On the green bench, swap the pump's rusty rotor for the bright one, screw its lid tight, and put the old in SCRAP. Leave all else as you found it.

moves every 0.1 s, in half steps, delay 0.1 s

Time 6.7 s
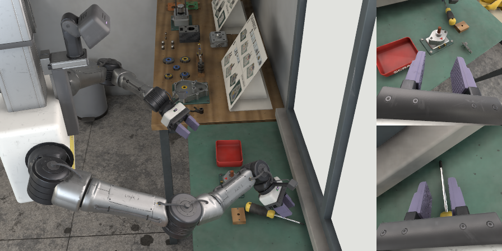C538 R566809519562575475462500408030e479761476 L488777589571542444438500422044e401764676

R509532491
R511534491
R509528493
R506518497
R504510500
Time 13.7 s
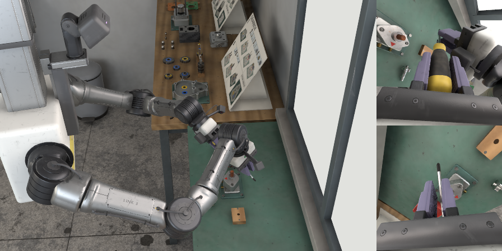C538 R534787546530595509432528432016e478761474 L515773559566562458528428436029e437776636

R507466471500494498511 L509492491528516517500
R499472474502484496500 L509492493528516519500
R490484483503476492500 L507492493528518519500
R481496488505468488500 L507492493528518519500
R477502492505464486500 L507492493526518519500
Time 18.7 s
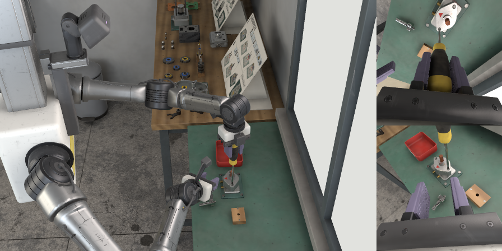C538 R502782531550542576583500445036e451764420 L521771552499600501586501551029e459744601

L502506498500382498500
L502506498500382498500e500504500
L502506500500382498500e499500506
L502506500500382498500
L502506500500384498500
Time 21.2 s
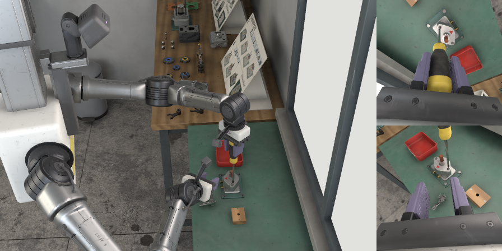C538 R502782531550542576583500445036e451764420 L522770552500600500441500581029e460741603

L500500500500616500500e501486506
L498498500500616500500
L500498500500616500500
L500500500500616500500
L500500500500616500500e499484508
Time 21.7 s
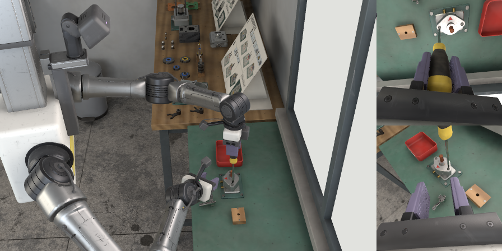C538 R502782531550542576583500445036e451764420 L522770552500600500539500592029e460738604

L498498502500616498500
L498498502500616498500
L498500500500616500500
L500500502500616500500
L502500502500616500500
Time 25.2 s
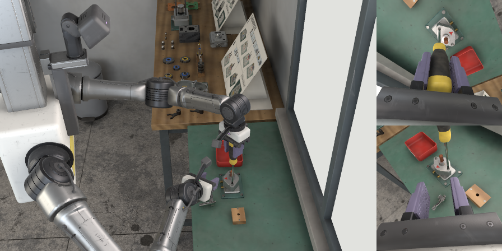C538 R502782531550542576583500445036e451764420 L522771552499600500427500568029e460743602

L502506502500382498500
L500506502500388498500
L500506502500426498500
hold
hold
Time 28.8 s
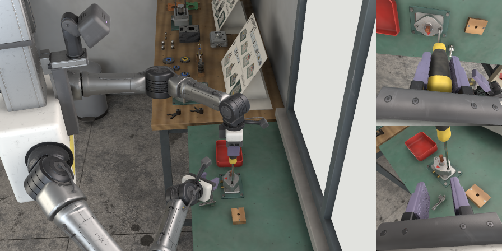C538 R502782531550542576583500445036e451764420 L521771553500600500497500400029e460734606

L500506500500388500500e500502500
L500506500500382500500
L500506498500382500500
L498506498500382498500
L498506498500382498500
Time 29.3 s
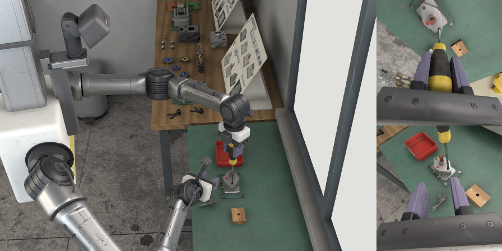C538 R502782532550542576583500445036e451764420 L521771553499600500576501435029e460735606

L498506500498382498500
L502506500498382500500e498512500
L502506500498382500500
L504506496500382500500
L500506498500382498500
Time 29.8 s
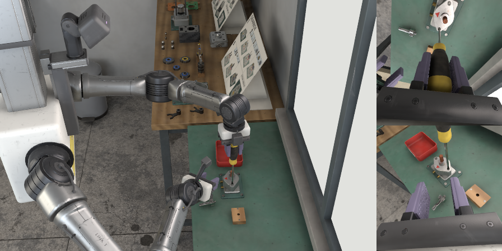C538 R502782532550542576583500445036e451764420 L521771553499600500591501541029e460738604

L502506498500380498500e496512502
L502506500498380498500
L502506498500382498500
L502506498500382498500
L502506500500382498500e496512502
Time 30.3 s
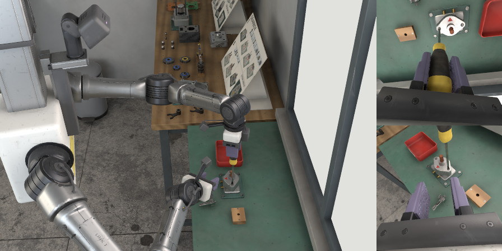C538 R502782532550542576583500445036e451764420 L522771552499600501511500599029e460740603

L502506502498380498500
L502506502498382498500
L502506500500382498500
L502506502500382498500
L502506502500380498500e498516498
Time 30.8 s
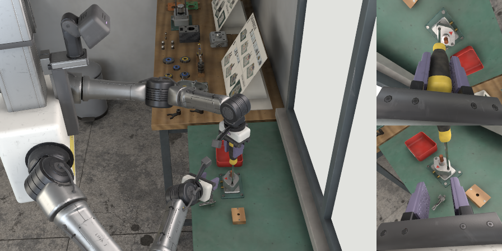C538 R502782532550542576583500445036e451764420 L522771552499600500427499569029e460743602

L502506502500382498500
L500506502500390498500
L500506502500426498500
hold
hold
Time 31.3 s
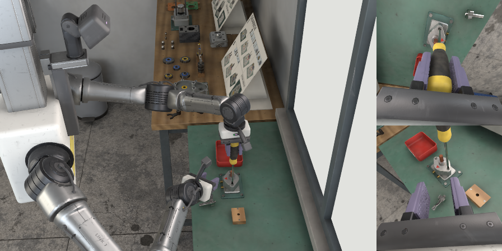C538 R502782531550542576583500445036e451764420 L522771553499600499402499482029e459746601

L500506498502498498500
hold
hold
L502496500
L500488500500506498500
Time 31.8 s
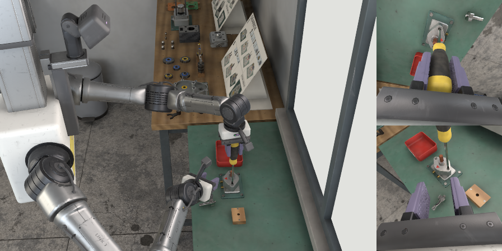C538 R502782531550542576583500445036e451764420 L522771552499600500402499482029e459746600

L500486500500546498500
L502492500500588500500e501480510
L502498500500610500500e501480512
L500500500500614500500
L498500500500616500500
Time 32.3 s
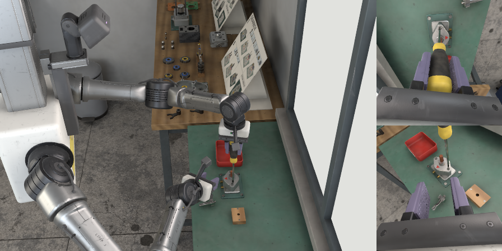C538 R502782531550542576583500445036e451764420 L522769552500600500405500532029e460743602

L498498500500616500500
L500498500500616500500
L500500500500616500500e503484506
L500500500500616500500
L500500500500616500500
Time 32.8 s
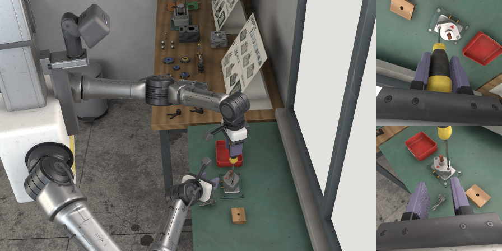C538 R502782531550542576583500445036e451764420 L522769552500600500478500598029e460740603

L500500500500616500500
L500500500500616500500
L500498500500616500500e499486506
L500498500500616500500
L498498502500616498500
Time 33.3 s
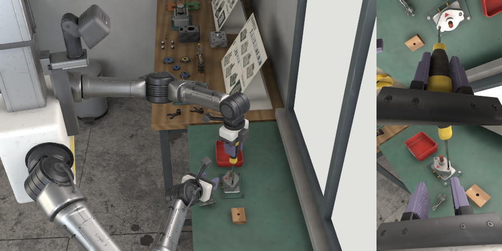C538 R502782531550542576583500445036e451764420 L521769552500600500579500561029e460737605

L498500502500616498500
L500500500500616500500
L502500500500616500500e502486500
L502500500500616500500
L500498502500616498500
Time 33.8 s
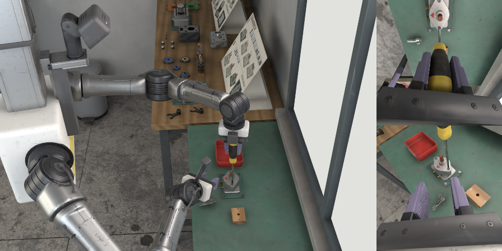C538 R502782531550542576583500445036e451764420 L521769552500600499596500473029e460735606

L498500502500618498500
L498500502500616498500
L502500498502616500500
L502500498502608500500e500488498
L502508500500572500500
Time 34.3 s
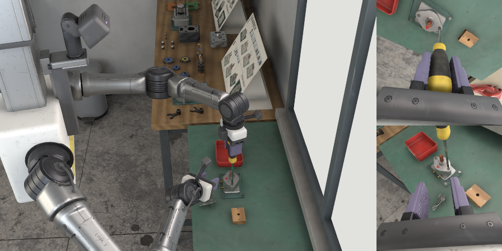C538 R502782532550542576583500445036e451764420 L521769553500600500527500404029e460734606

L500516502500522500500
L500514500500460500500
L500506500500412500500
L500504500500388500500
L500504500500382500500e498508500
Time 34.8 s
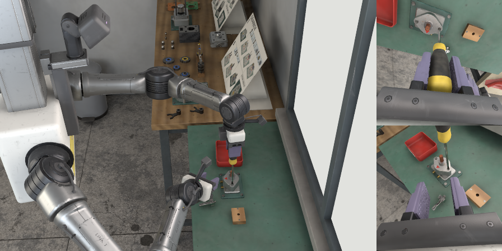C538 R502782531550542576583500445036e451764420 L521771553500600500525500403029e460734606

L500504498500382500500
L500504498500380500500
L498506498500382498500
L498506498500382498500e500506502
L498506500498382498500
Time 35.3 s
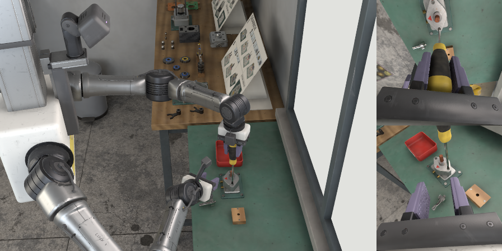C538 R502782531550542576583500445036e451764420 L521771553500600500596501471029e460736605

L502506500498382500500
L502506500498382500500
L502506498500382500500
L500506498500382498500
L502506498500382498500e498512498
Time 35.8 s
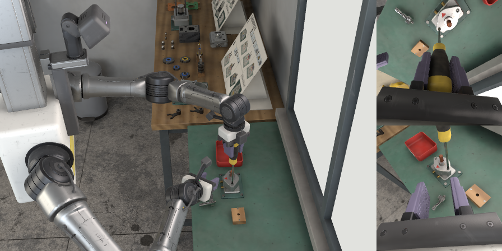C538 R502782531550542576583500445036e451764420 L521771552499600500567501575029e460739604

L502506498500382498500
L502506498500382498500
L502506500500380498500
L502506502498380498500e500514500
L502506500500382498500
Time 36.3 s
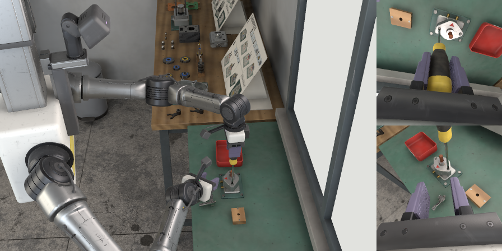C538 R502782531550542576583500445036e451764420 L522771552499600500470500595029e460742603

L502506500500382498500
L502506502500382498500
L502506502500382498500
L500506502500382498500e498516498
L500506502500388498500
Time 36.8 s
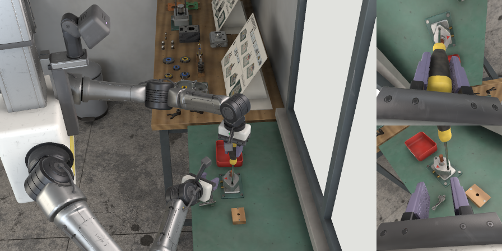C538 R502782531550542576583500445036e451764420 L522771552499600500403499524029e459745601

L500506502500428498500
L500506502500470498500
hold
hold
L500496500
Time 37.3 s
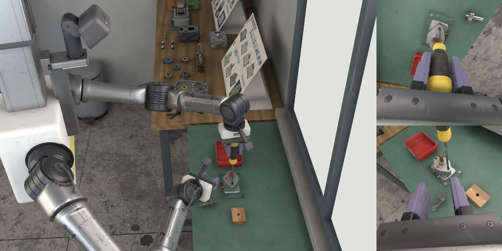C538 R502782531550542576583500445036e451764420 L522771553500600499402499482029e459746601

L500488498502506498500
L500486498502544498500e503474508
L502492500500588500500e505466515
L502498502500610500500e505474513
L500500500500614500500
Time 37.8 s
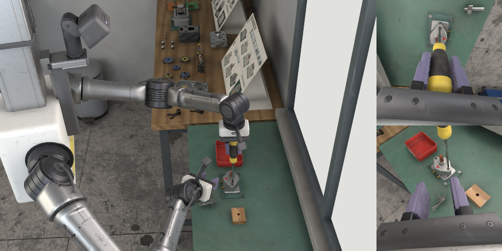C538 R502782531550542576583500445036e451764420 L522769553500600500402500522029e460741603

L498500498500616500500
L500498498500616500500
L500500500500616500500e504484504
L500498500500616500500
L500500500500616500500
